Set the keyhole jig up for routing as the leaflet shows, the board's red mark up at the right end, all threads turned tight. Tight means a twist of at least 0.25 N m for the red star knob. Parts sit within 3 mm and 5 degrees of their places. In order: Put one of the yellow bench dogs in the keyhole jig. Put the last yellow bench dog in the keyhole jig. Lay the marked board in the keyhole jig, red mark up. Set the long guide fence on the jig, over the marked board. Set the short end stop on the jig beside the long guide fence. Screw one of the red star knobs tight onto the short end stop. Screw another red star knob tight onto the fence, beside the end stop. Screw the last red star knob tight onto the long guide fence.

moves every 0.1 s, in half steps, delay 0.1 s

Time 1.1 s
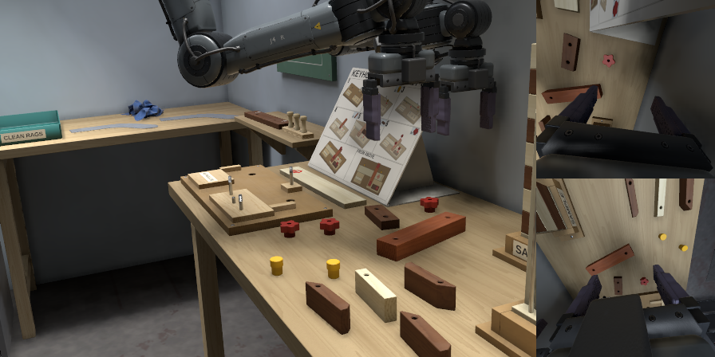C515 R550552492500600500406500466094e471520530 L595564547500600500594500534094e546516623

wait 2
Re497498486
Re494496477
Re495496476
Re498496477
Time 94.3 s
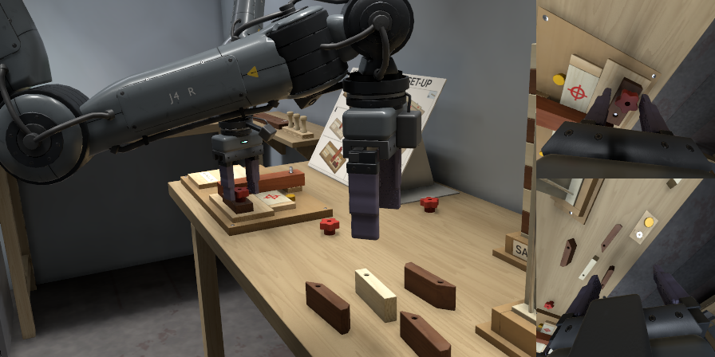C515 R525560412500600500458500409094e437528409 L480592550501600500420501441050e496463599

hold
L500500500
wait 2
L500482500
L504466499500498500506
L524464489500488500500
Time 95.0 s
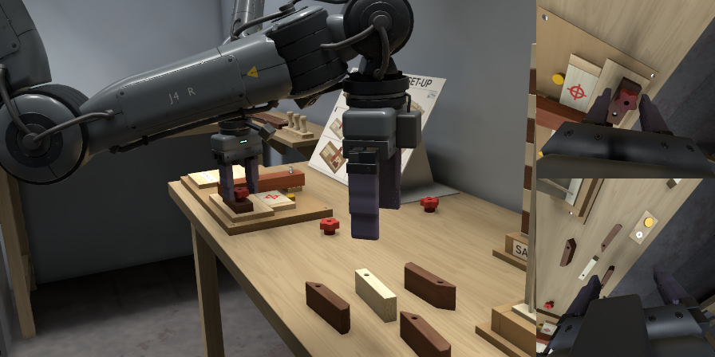C515 R525560412500600500458500409094e437528409 L479590549500600500420500440050e496462599

L544472475500474500500
L562484466500448500500
L572498463500422500500
L575506460500406500500
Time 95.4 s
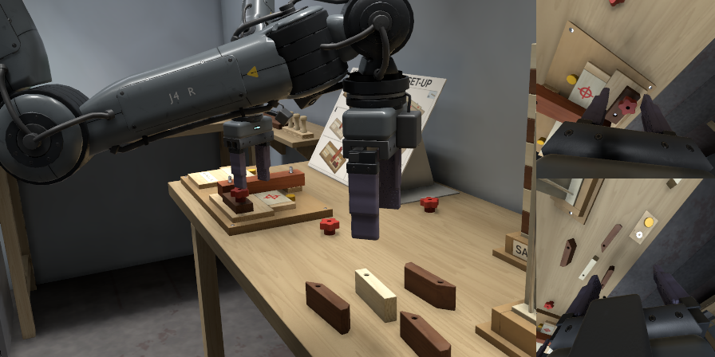C515 R525560412500600500458500409094e437528409 L488584545500600500435500424056e499458599

L575510460500402500500
L575512460500400500500
L575514460500402500500
L573518460500408500500
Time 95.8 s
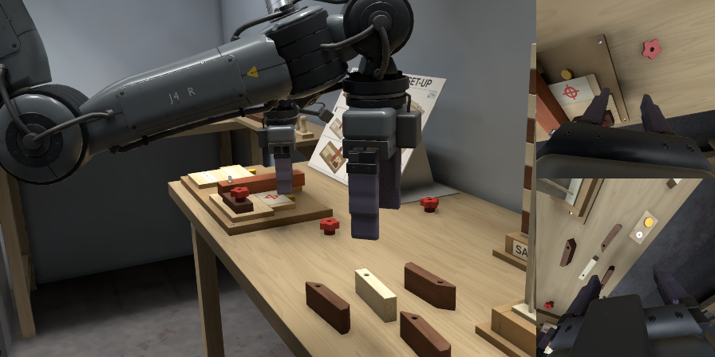C515 R525560412500600500458500409094e437528409 L504586536501600500502500400056e500468596

L570522464500418500500
L558526468500444500500
L542528476500472500500
L523524487500490500500
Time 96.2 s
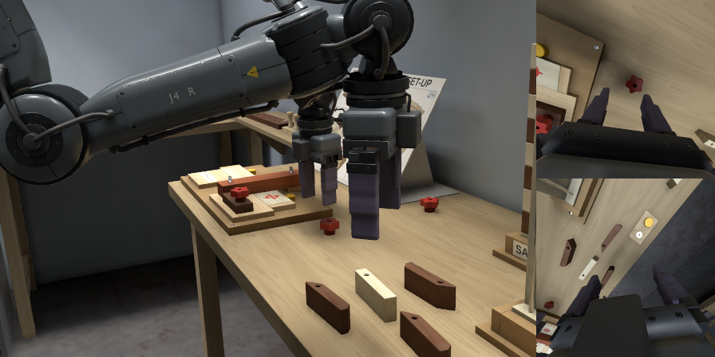C515 R525560412500600500458500409094e437528409 L519591528500600500556500417056e501482590

L508516497
L500510500
hold
L500502500
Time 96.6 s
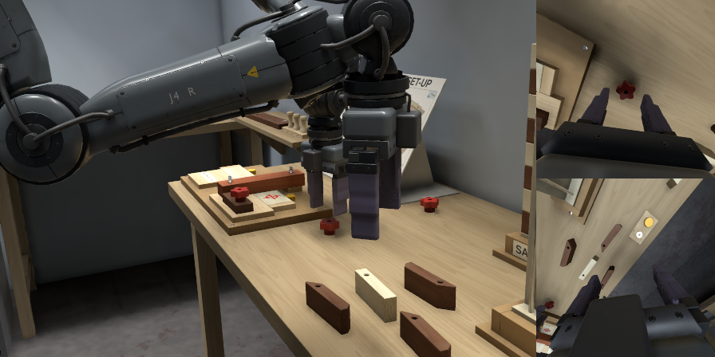C515 R525560412500600500458500409094e437528409 L522595527500600500560500420056e501486588

hold
hold
hold
L500520500
L501538502
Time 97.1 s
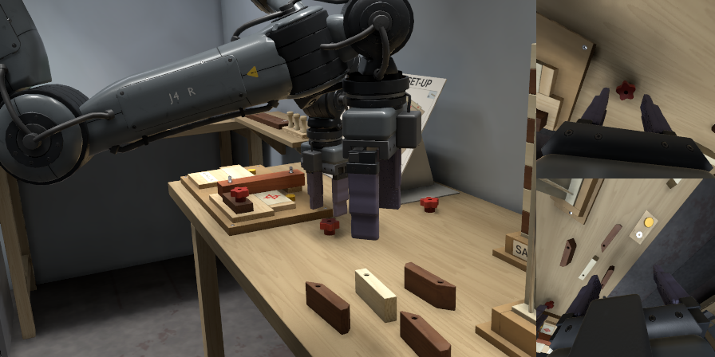C515 R525560412500600500458500409094e437528409 L522595527500600500560500420056e501486588

L498538501500502500500
L500528500500502500460
L500516500500500500460
L500508500500500500460
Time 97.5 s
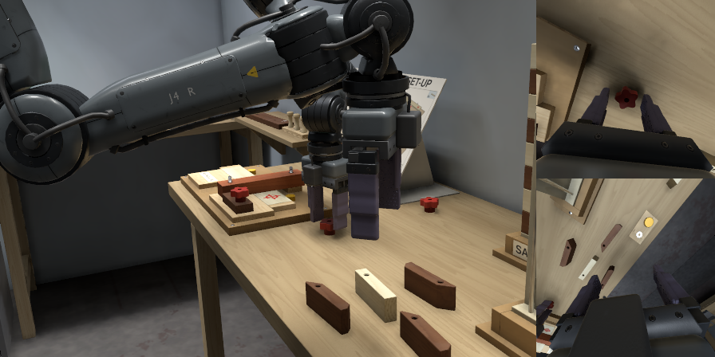C515 R525560412500600500458500409094e437528409 L522603527500600500559500419056e500490586

hold
L500500500500500500460
L500500500500500500461
L500500500
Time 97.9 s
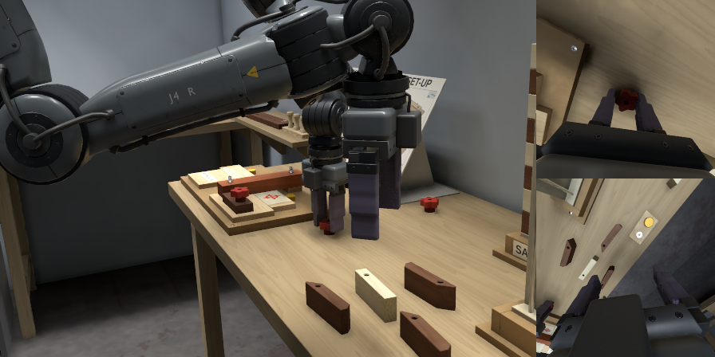C515 R525560412500600500458500409094e437528409 L522604527500600500559500419036e499491585

hold
hold
L500480500
L499462503500498500500
L491450512500488500500
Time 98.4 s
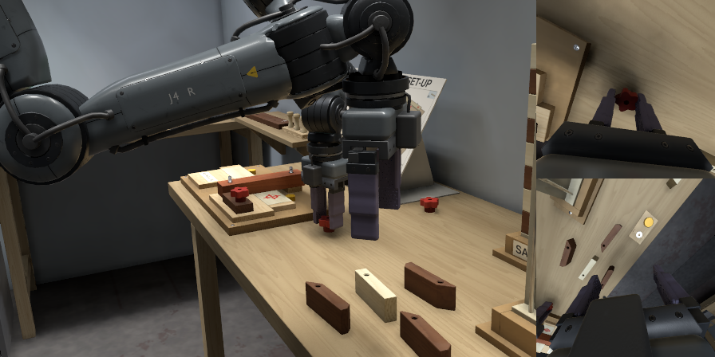C515 R525560412500600500458500409094e437528409 L522601527500600500559500419036e500490586

L480448520500478500500
L470454528500462500500
L466462534500444500500
L461472540500426500500
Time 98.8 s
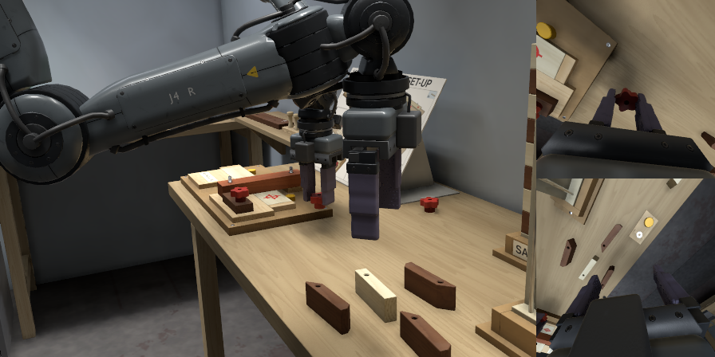C515 R525560412500600500458500409094e437528409 L517590532501600500576500435036e500480591

L460478542500412500500
L456482544500404500500
L455484544498400501500
L455488544498400501500
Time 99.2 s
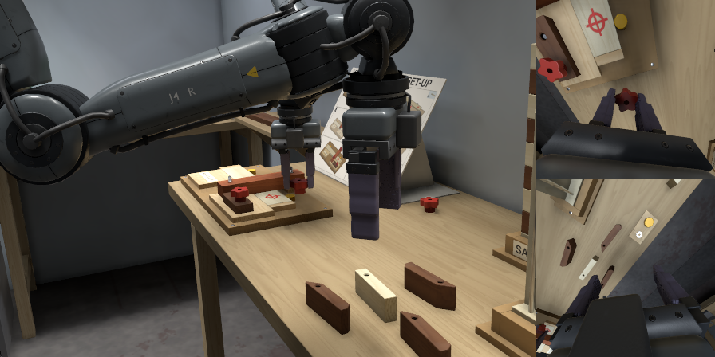C515 R525560412500600500458500409094e437528409 L508586541500600500600500497036e499467597

L457490546500398500500
L457490546500398500500
L455490544500400500500
L455492544500400500500
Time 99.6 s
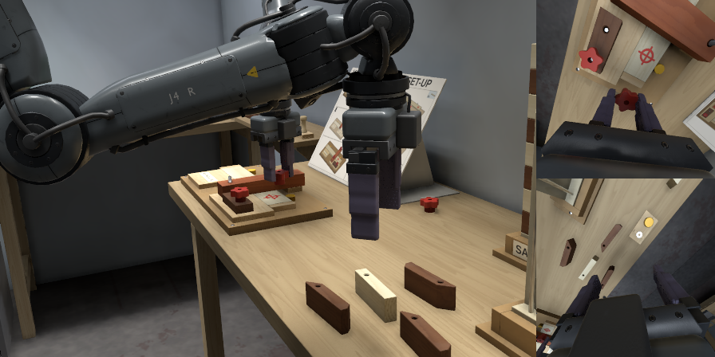C515 R525560412500600500458500409094e437528409 L498583551500600500574500568036e501454598

L455492544500400500500
L455490546500400500500
L457490546500400500500
L455492546500406500500
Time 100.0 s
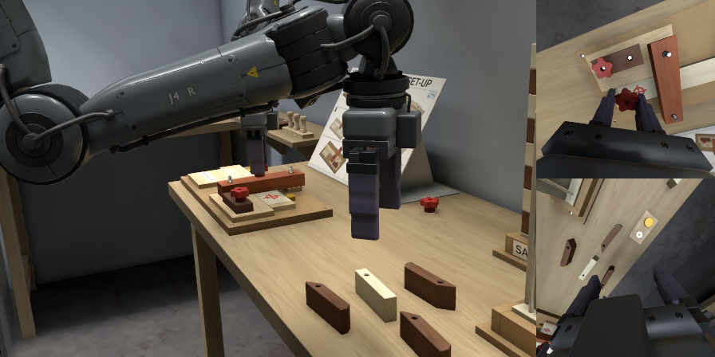C515 R525560412500600500458500409094e437528409 L489581561500600501506500600036e503445597

L455494544499416498500
L455496544499432498500
L455498546500450500500
L458506543500468500500
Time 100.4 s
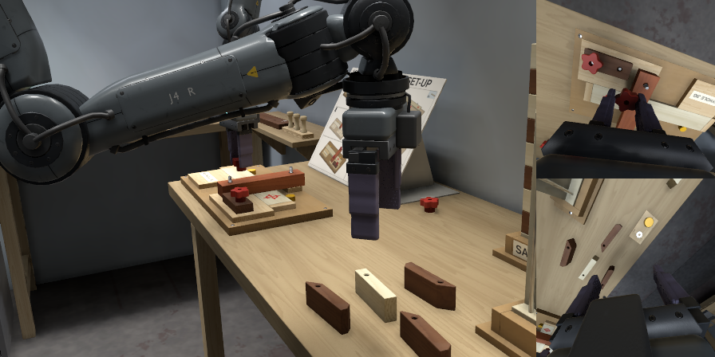C515 R525560412500600500458500409094e437528409 L479580571500600500450500587036e503442597

L464512537500484500500
L478516521500494500500
L494516507
L498510501
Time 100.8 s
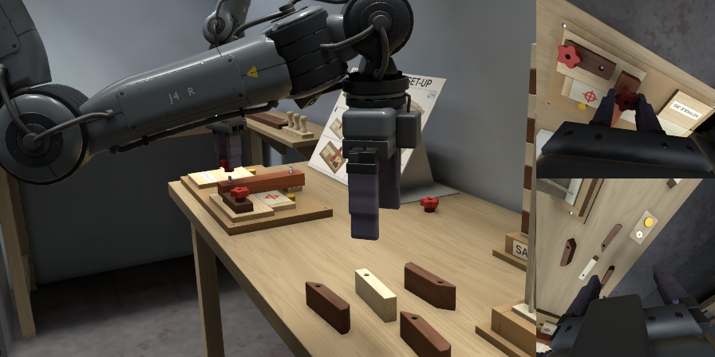C515 R525560412500600500458500409094e437528409 L472583577500600500440500580036e502445598

L500506500
hold
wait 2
L500502500
L499506498
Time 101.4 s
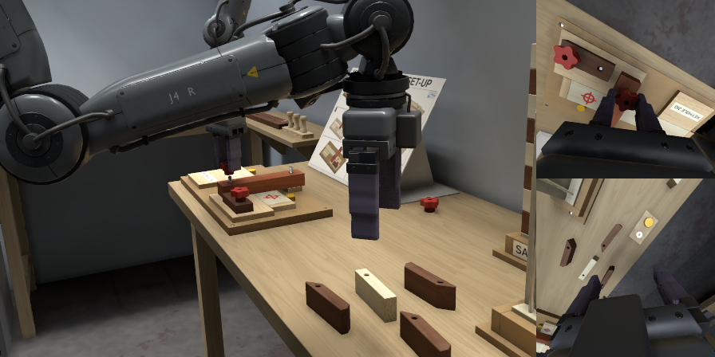C515 R525560412500600500458500409094e437528409 L472584577500600500440500580036e501446598

L499508498
L499508498
L500510500
L500510500
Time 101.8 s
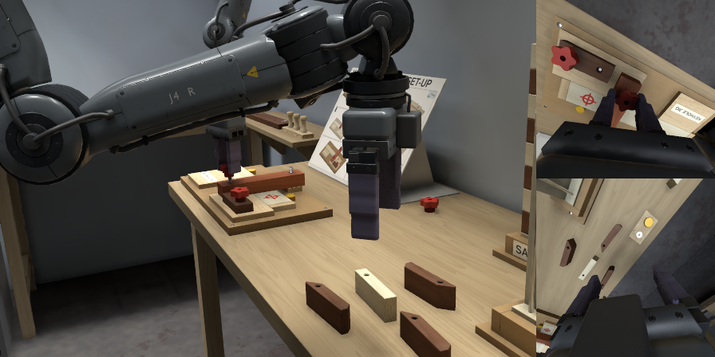C515 R525560412500600500458500409094e437528409 L472585577500600500441500580036e500448599

L499512498
L500510500
L500508500
hold
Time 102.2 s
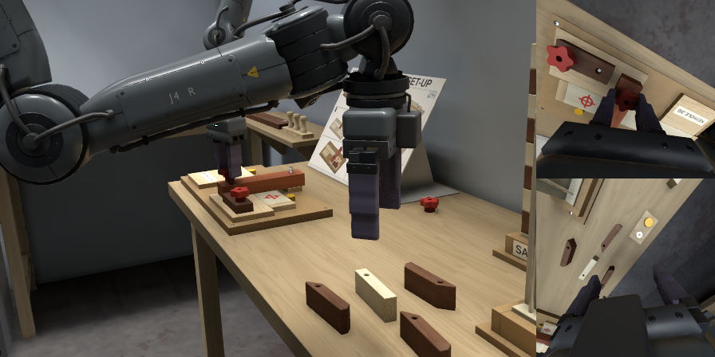C515 R525560412500600500458500409094e437528409 L473588577500600500441500580036e499450599

hold
L497504499500528500500
L500504500500558500500
L500504500501584502500
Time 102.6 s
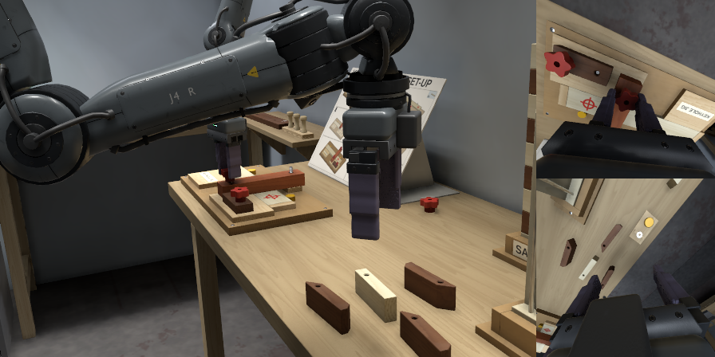C515 R525560412500600500458500409094e437528409 L473588577500600500453500588036e499450599

L498504501500602500500
L498504501500608500500
L498504501500608500500
L498504501500610500500
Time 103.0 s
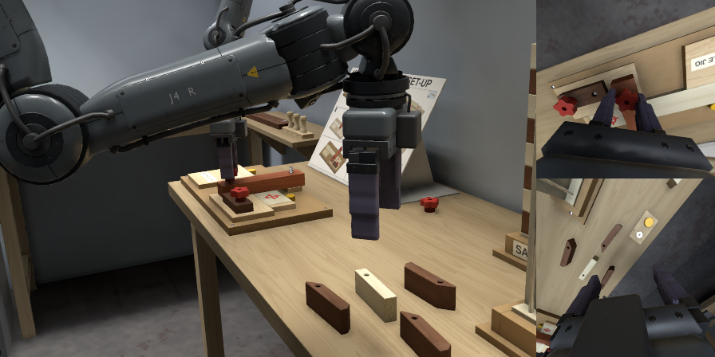C515 R525560412500600500458500409094e437528409 L472588577500600500525500597036e499450599

L498504501502610499500
L499504503502610499500
L499504503500610500500
L501504502500610500500
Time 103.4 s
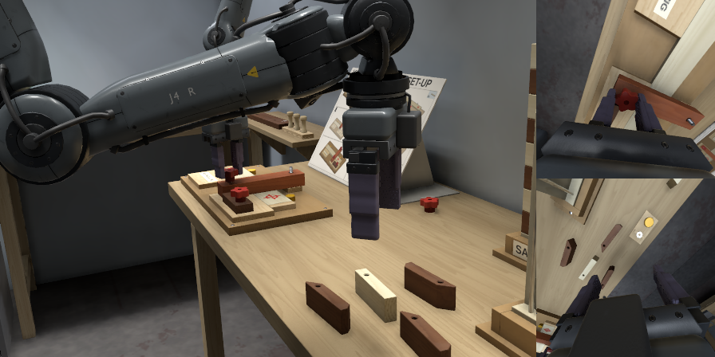C515 R525560412500600500458500409094e437528409 L472588577500600500588500547036e499450599

L501504502502610499500
L501504502502610499500
L501504502500610500500
L501504502500610500500
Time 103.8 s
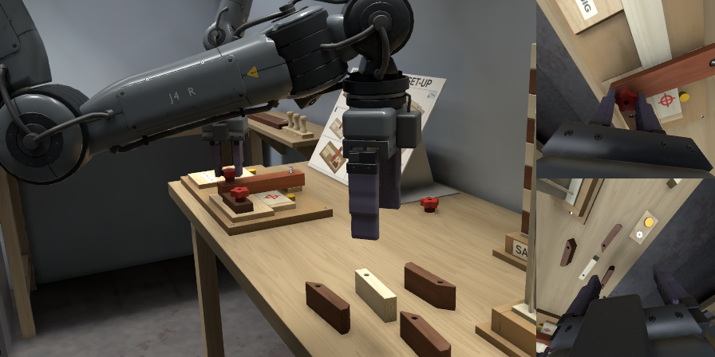C515 R525560412500600500458500409094e437528409 L472588578500600500595500468036e499450599

L501504502502610499500
L501504502502608499500
L503504501500608500500
L503504501500610500500
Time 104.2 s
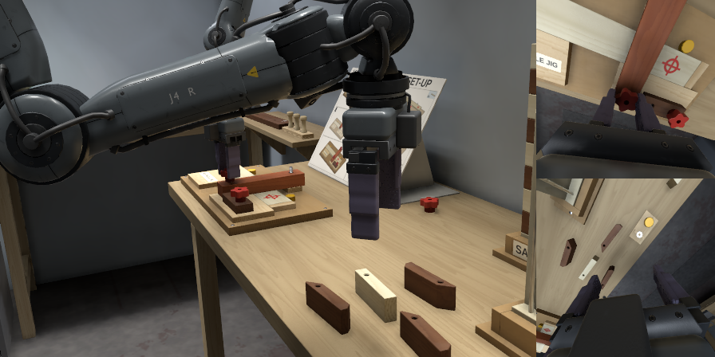C515 R525560412500600500458500409094e437528409 L472588578500600500541500409036e499450599

L503504501500610500500
L502504499500610500500
L502504499500610500500
L502504499500610500500
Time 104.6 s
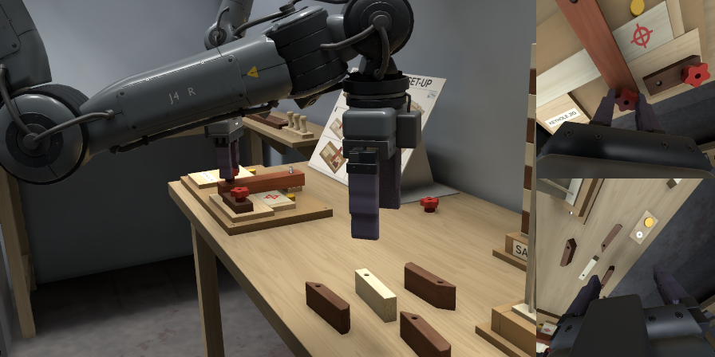C515 R525560412500600500458500409094e437528409 L472588578500600500461500408036e500450599

L502504499500608500500
L502504499500592500500
L502504499500572500513
L500504500500542500500
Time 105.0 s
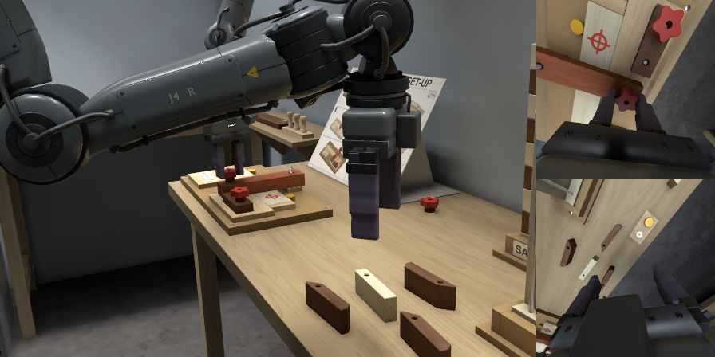C515 R525560412500600500458500409094e437528409 L473588578500600500410500457036e500450599

hold
hold
hold
hold
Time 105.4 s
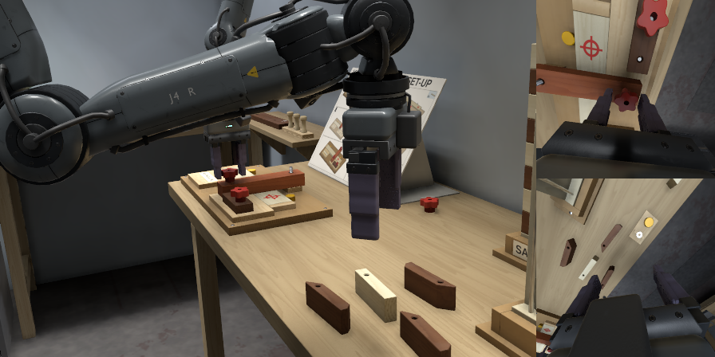C515 R525560412500600500458500409094e437528409 L473588578500600500405500468049e500450599

L500500500500496500500
L500500500500470500500
L497500499500440500500
L498500501500412500500
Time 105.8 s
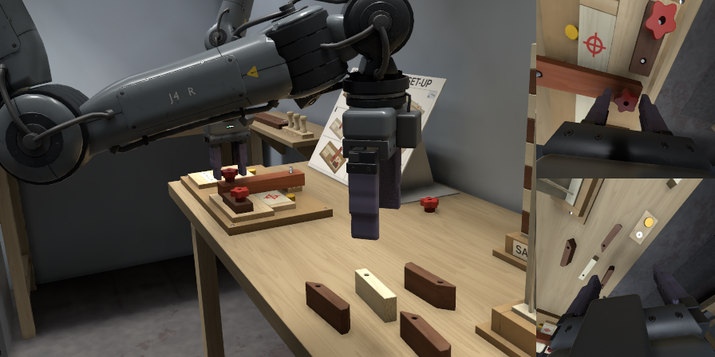C515 R525560412500600500458500409094e437528409 L472588578500600500412500453049e499450599

L500500500500394500500
L500500500500386500500
L500500500500384500500
L500500500502382499500
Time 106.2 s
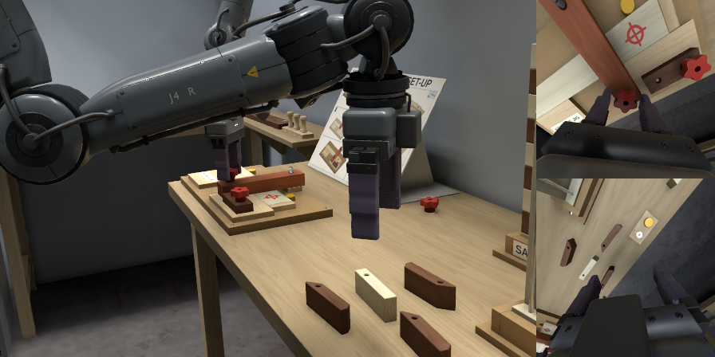C515 R525560412500600500458500409094e437528409 L472588578500600500472500404049e499450599

L500500500502384499500
L500500500500384500500
L500500500500382500500
L500500500500382500500
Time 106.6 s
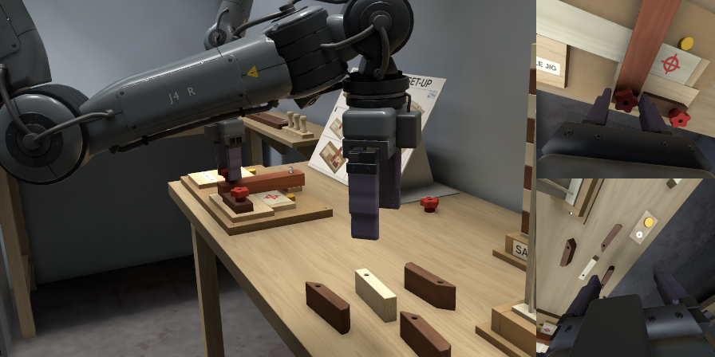C515 R525560412500600500458500409094e437528409 L472588578500600500557500418049e499450599

L500500500500384500500
L500500500500384500500
L500500500500384500500
L500500500500384500500
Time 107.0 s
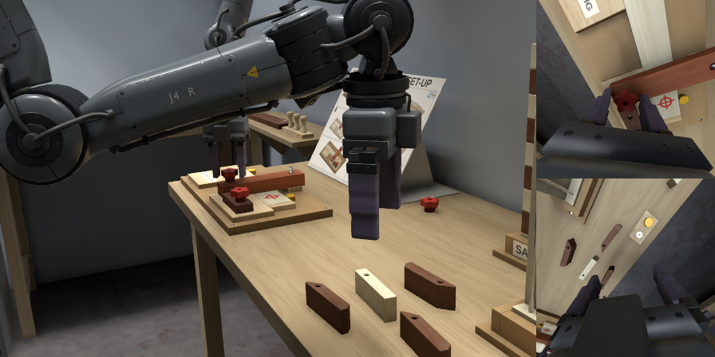C515 R525560412500600500458500409094e437528409 L472588578500600500600500492049e499450599

L500500500500384500500
L500500500500384500500
L500500500500384500500
L500500500500384500500
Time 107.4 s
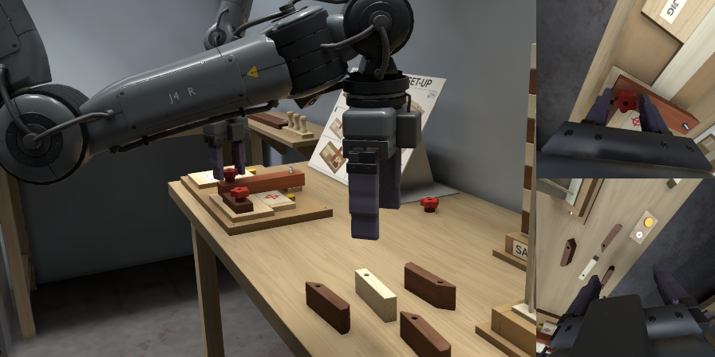C515 R525560412500600500458500409094e437528409 L472588578500600500570500572049e499450599

L500500500500384500500
L500500500500384500500
L500500500500386500500
L502500499500402500500
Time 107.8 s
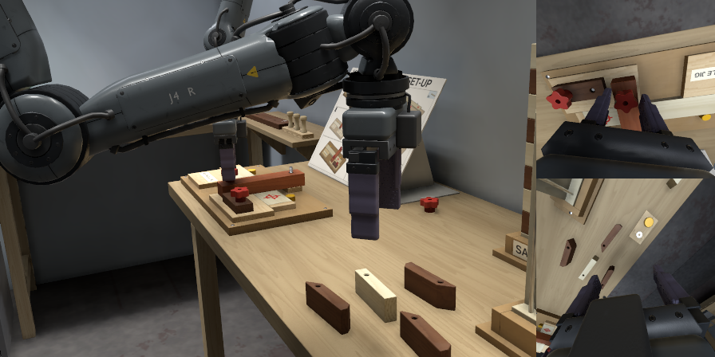C515 R525560412500600500458500409094e437528409 L472588578500600500490500599049e499450599

L501500497500422500460
L501500497500450500460
L500500500500474500460
L500500500500490500500
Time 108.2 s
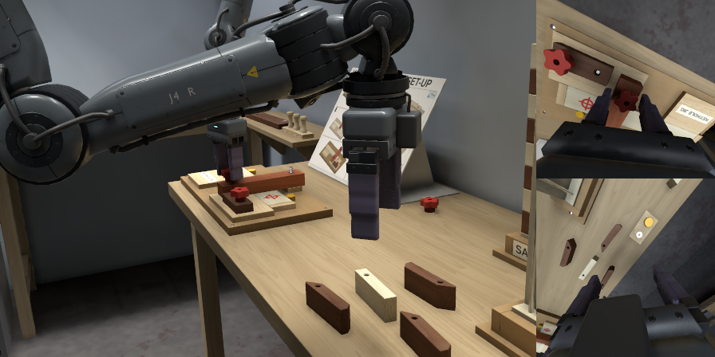C515 R525560412500600500458500409094e437528409 L473588577500600500443500582049e499450599

hold
L500500500500500500463
hold
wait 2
L500500500500528500500
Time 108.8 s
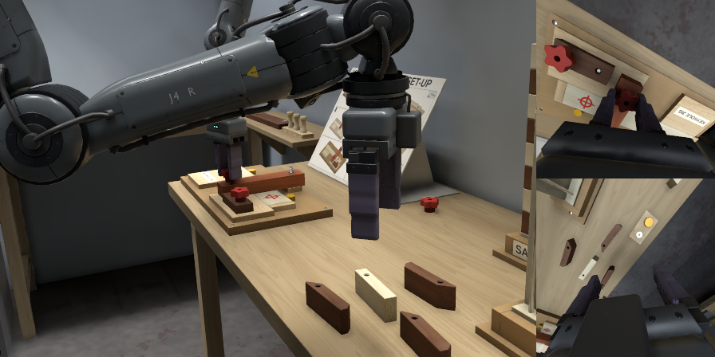C515 R525560412500600500458500409094e437528409 L473588577500600500440500580036e499450599

L500500500500560500500
L500500500500584500500
L500500500500600500500
L498500501500606500500
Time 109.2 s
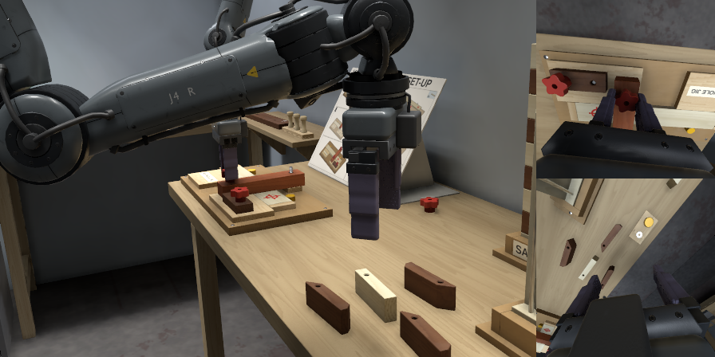C515 R525560412500600500458500409094e437528409 L472588577500600500485500599036e499450599

L498500501500608500500
L498500501500610500500
L498500501500608500500
L500500500500608500500
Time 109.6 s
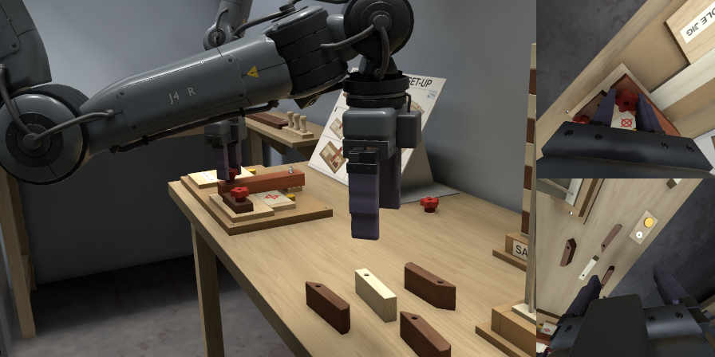C515 R525560412500600500458500409094e437528409 L472588577500600500563500578036e499450599

L500500500500608500500
L501500502500608500500
L501500502500608500500
L501500502500610500500
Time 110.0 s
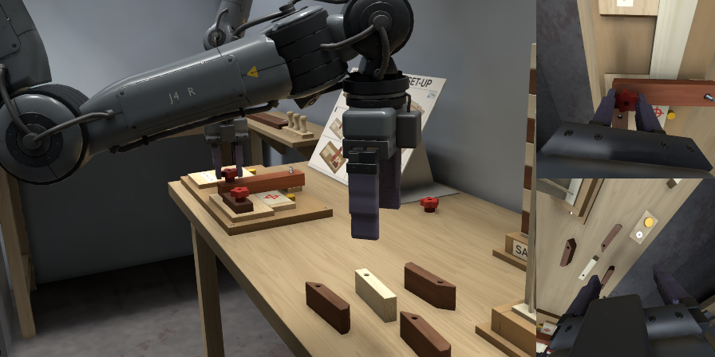C515 R525560412500600500458500409094e437528409 L472589577500600500600500508036e499450599

L501500502500610500500
L501500502500608500500
L501500502500608500500
L501500502500608500500
